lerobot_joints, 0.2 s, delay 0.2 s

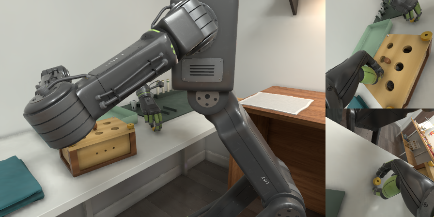R joints 45 60 -82 115 96 -66 -87, 243 -192 780, -1 0 -100, -66 75 0, 36, tips 15 21 124, 24 72 125, 6 72 126, -10 40 66, -22 39 59. L joints 53 48 -66 110 78 -58 -21, 418 100 880, 0 -1 -100, -27 96 -1, 0, tips 12 -43 123, 18 -50 125, 4 -48 124, -10 -43 56, -22 -41 51. Torso joints 436. Base. Camera -26 768 1192, 22 -92 -31, -97 -22 -3
{"right_j1.pos": 45.5, "right_j2.pos": 60.4, "right_j3.pos": -81.6, "right_j4.pos": 115.0, "right_j5.pos": 95.8, "right_j6.pos": -66.1, "right_j7.pos": -87.4, "right_grip.pos": 37, "right_thumb_x.pos": 15.1, "right_thumb_y.pos": 21.3, "right_thumb_z.pos": 124.3, "right_index_x.pos": 23.7, "right_index_y.pos": 72.0, "right_index_z.pos": 125.3, "right_middle_x.pos": 6.2, "right_middle_y.pos": 72.2, "right_middle_z.pos": 125.8, "right_ring_x.pos": -9.8, "right_ring_y.pos": 40.3, "right_ring_z.pos": 66.1, "right_little_x.pos": -21.6, "right_little_y.pos": 39.1, "right_little_z.pos": 59.2, "left_j1.pos": 52.5, "left_j2.pos": 47.5, "left_j3.pos": -65.6, "left_j4.pos": 110.2, "left_j5.pos": 78.0, "left_j6.pos": -58.1, "left_j7.pos": -20.8, "left_grip.pos": 0, "left_thumb_x.pos": 12.4, "left_thumb_y.pos": -43.1, "left_thumb_z.pos": 123.0, "left_index_x.pos": 17.6, "left_index_y.pos": -49.7, "left_index_z.pos": 124.6, "left_middle_x.pos": 4.4, "left_middle_y.pos": -47.9, "left_middle_z.pos": 123.8, "left_ring_x.pos": -10.4, "left_ring_y.pos": -42.8, "left_ring_z.pos": 56.3, "left_little_x.pos": -21.9, "left_little_y.pos": -41.5, "left_little_z.pos": 51.3, "t1.pos": 436.3, "forward.pos": 0.0, "left.pos": 0.0, "turn_left.pos": 0.0}

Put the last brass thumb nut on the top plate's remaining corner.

{"right_j1.pos": 45.0, "right_j2.pos": 60.0, "right_j3.pos": -81.7, "right_j4.pos": 114.1, "right_j5.pos": 95.5, "right_j6.pos": -65.8, "right_j7.pos": -88.1, "right_grip.pos": 28, "right_thumb_x.pos": 15.1, "right_thumb_y.pos": 26.2, "right_thumb_z.pos": 124.3, "right_index_x.pos": 23.7, "right_index_y.pos": 67.0, "right_index_z.pos": 125.3, "right_middle_x.pos": 6.3, "right_middle_y.pos": 66.8, "right_middle_z.pos": 125.4, "right_ring_x.pos": -9.9, "right_ring_y.pos": 40.2, "right_ring_z.pos": 65.4, "right_little_x.pos": -21.4, "right_little_y.pos": 39.1, "right_little_z.pos": 59.2, "left_j1.pos": 52.2, "left_j2.pos": 47.4, "left_j3.pos": -65.9, "left_j4.pos": 109.8, "left_j5.pos": 77.6, "left_j6.pos": -57.9, "left_j7.pos": -21.0, "left_grip.pos": 0, "left_thumb_x.pos": 18.1, "left_thumb_y.pos": -68.3, "left_thumb_z.pos": 110.6, "left_index_x.pos": 19.4, "left_index_y.pos": -37.1, "left_index_z.pos": 119.1, "left_middle_x.pos": 5.1, "left_middle_y.pos": -37.7, "left_middle_z.pos": 117.5, "left_ring_x.pos": -10.6, "left_ring_y.pos": -43.0, "left_ring_z.pos": 56.1, "left_little_x.pos": -21.6, "left_little_y.pos": -41.5, "left_little_z.pos": 51.2, "t1.pos": 436.2, "forward.pos": 0.0, "left.pos": -0.1, "turn_left.pos": 0.0}
